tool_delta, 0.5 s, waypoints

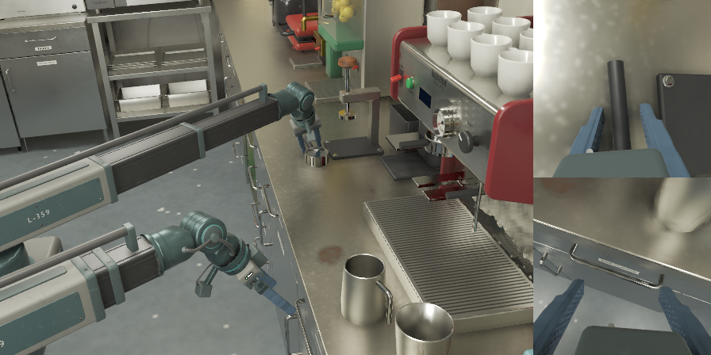R -18 751 896, 53 82 23, 40 0 -92, 80. L 92 764 1597, 16 87 47, 94 -27 19, 37. Camera 786, -3 48 88, 100 6 0

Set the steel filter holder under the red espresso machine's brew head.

R500500500 L503499498499501499463
